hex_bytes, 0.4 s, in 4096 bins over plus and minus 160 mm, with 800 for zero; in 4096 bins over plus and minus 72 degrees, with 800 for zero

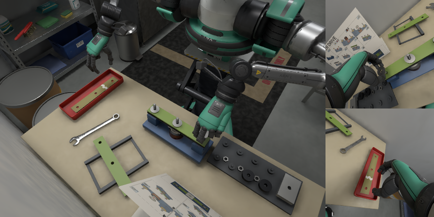R -272 589 670, 1 100 -1, -75 0 -66, 54, tips 14 12 125, 23 81 125, 7 82 125, -10 40 66, -22 39 59. L 114 565 326, 1 100 0, 61 0 79, 25, tips 16 -27 124, 24 -67 125, 6 -67 125, -10 -42 56, -22 -42 51. Base. Camera 1542, -2 80 60, 100 3 0

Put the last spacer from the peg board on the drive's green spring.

8008008008008008006DD8008008008008008008008008008008008008008008008177F27FF800800800E61800800800800800800800800800800800800800800800800800800
